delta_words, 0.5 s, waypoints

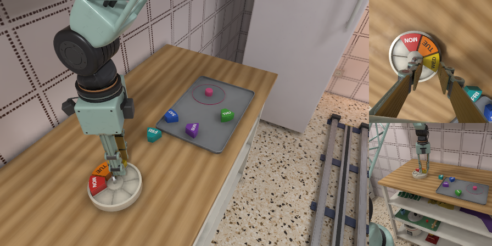R -172 545 418, 0 100 0, -4 0 100, 40. Camera 611, 1 69 72, 100 -1 0

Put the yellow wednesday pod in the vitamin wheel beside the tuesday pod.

R down 1 open 15
